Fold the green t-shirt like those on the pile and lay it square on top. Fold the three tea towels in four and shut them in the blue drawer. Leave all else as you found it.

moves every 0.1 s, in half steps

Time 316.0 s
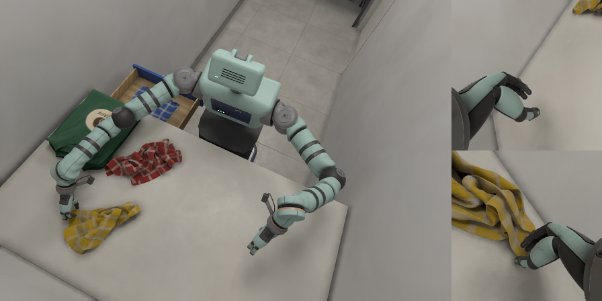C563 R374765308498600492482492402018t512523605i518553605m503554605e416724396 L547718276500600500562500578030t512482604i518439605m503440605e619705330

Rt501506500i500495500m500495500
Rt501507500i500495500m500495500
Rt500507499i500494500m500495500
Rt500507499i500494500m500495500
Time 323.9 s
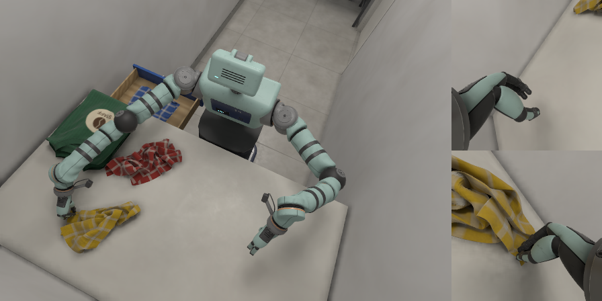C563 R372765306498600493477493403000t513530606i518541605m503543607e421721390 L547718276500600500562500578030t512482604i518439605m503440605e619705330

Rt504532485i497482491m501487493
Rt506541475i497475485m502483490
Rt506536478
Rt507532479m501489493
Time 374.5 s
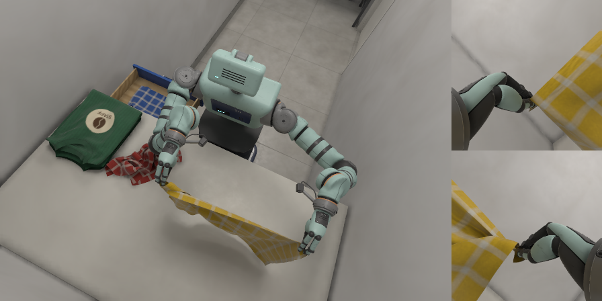C563 R471676312476571433476429434000t514535604i518543606m504539605e456726370 L570675266471571435530571564000t511464604i518461604m503462605e635710341

hold
hold
hold
hold
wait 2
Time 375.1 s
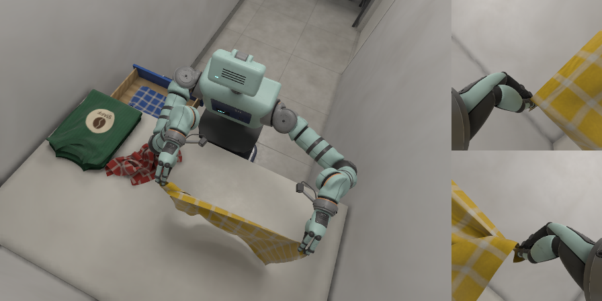C563 R471676312476571433476429434000t514535604i518543606m504539605e456726370 L570675266471571435530571564000t511464604i518461604m503462605e635710341

hold
hold
hold
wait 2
Re479492504
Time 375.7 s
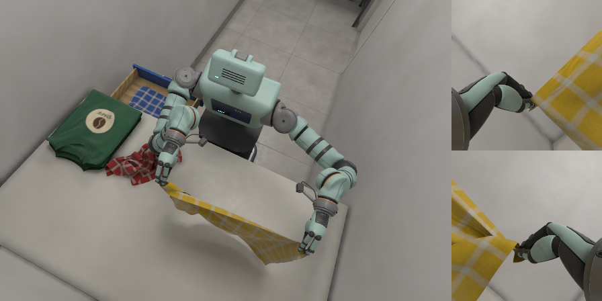C563 R471676312476571433476429434000t514535604i518543606m504539605e456726370 L570675266471571435530571564000t511464604i518461604m503462605e635710341

R501496503e446472510
Re424454520
Re418442529 L498496503
Re422432536
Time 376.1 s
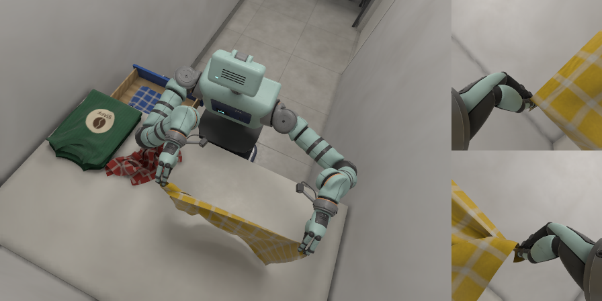C563 R471676311476570433476429434000t514535604i518543606m504539605e443717374 L570675266471571435530571564000t511464604i518461604m503462605e635710341

Re429426540
Re438420543
Re450426543
hold
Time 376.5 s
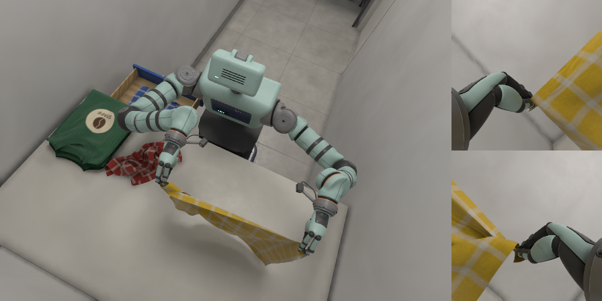C563 R471676311476570433476429434000t514535604i518543606m504539605e430701382 L570675266471571435530571564000t511464604i518461604m503462605e635711341

R497496505e492486509
hold
hold
hold
hold
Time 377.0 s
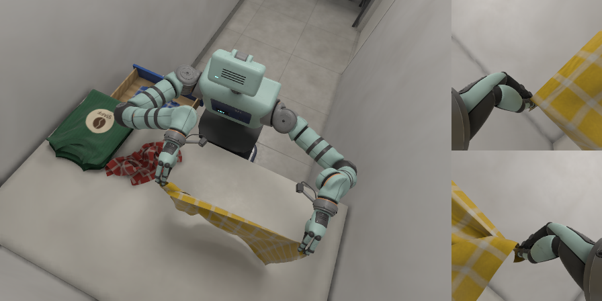C563 R471676311476571433476429434000t514535604i518543606m504539605e428699384 L570675266471571435530571564000t511464604i518461604m503462605e635711341

hold
R504504498501498491500 L499480502499498502500
R507512492500496484500 L497462501497496501500
R510518487498494476500 L496450500498494499500
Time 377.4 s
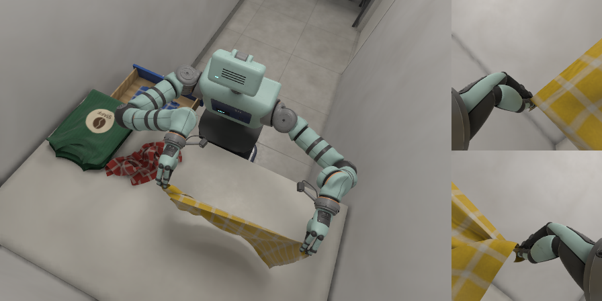C563 R473678310484572433471431433000t514535604i518543606m504539605e429700383 L570670266472570434528572564000t511464604i518461604m503462605e633709339

R513522485499494469500 L496442500498494499500
R516522484500492468500 L495438501497494501500i496524485
R521522484499492469500 L495436501497492501500
R522522485497494468500 L495436501497492501500
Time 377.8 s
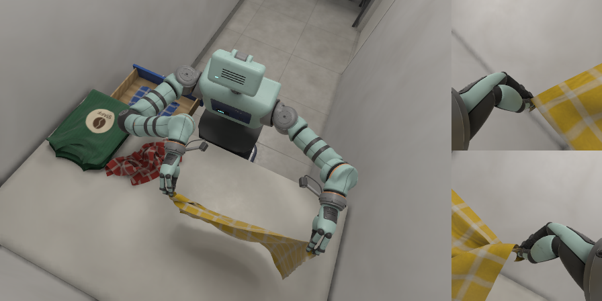C563 R477684305505573432460439432000t514535604i518543606m504539605e430706381 L569657265475569432524572565000t512464604i518461604m503462605e627701335

R524522486498492467500 L495438501497494501500
R527522485500492468500 L496440502497494501500
R530520485499492469500 L495440504497492501500
R529518486499494469500 L495440504497492501500
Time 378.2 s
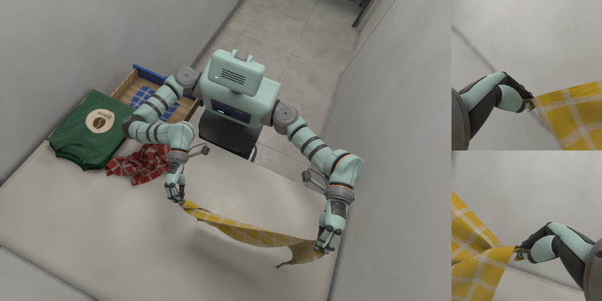C563 R485689301526569433450450429000t514535604i518543606m504539605e432713379 L568645265478568430521573565000t511464604i518461605m503462605e619694332

R530518487500494468500 L494440506497492501500
R533520487498492467500 L494440506497492501500
R534518485497492468500e515530495 L492440507497492501500
R538516487499492469500 L489442507496492500500
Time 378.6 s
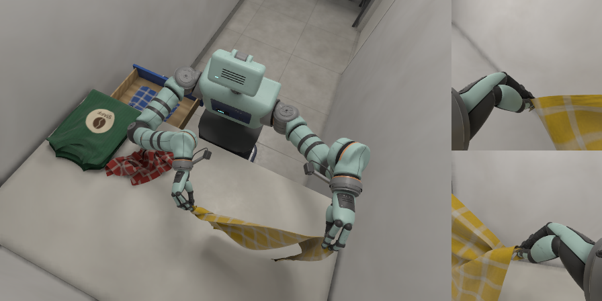C563 R493693297546560434443463426000t514535604i518543606m504539605e436720377 L567632265482568428517574565000t511464604i518461605m503462605e610685331

R541518489499492469500 L488442509496492500500
R544518488500494468500 L487442511497492501500
R546516488500494468500 L483444513497490501500
R550516490497492468500 L479444513497490501500
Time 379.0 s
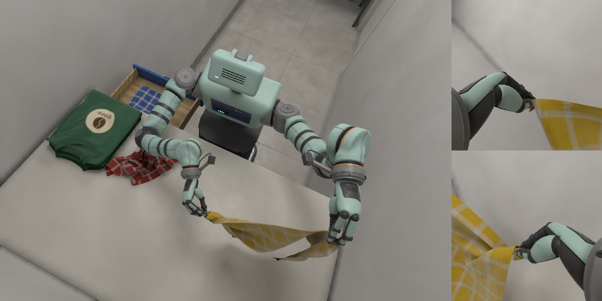C563 R504697294562547437440477423000t515535604i518543606m504539605e442727375 L564621267487566426513575565000t511464604i518461605m503462605e601676332

R552516491497492468500 L476444514497492501500
R556514491499492469500 L475444516496492500500
R557514489500494468500e539528492 L477446517496490500500
R562514489498494467500 L474446517497490501500
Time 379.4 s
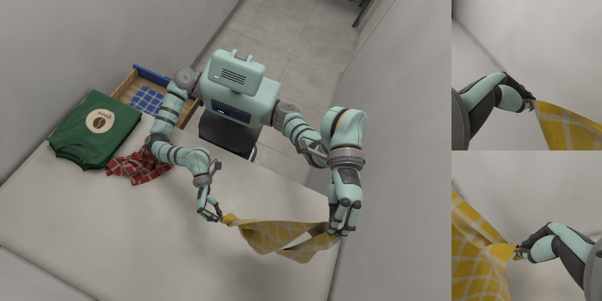C563 R517701291575530441441491420000t515535604i518543606m504539605e451734373 L559609269491565425508576565000t511464604i518461605m503462605e591665336

R561514491499494469500i495472483 L472448516496492502500
R544508495500494477500e530516496 L478460515496494500500
R529504498499496486500e511502497 L484472512497496501500
R515500502500498493500e504500498
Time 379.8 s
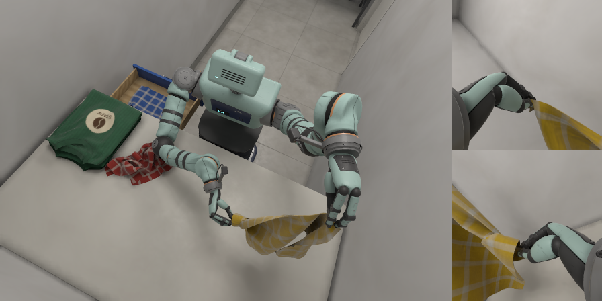C563 R526703289581518444443500418000t515535604i519543606m504539605e458738372 L555602271493564424505577564000t511464604i518461605m503462605e583657342

L497494505498498499500
hold
R499496502
hold
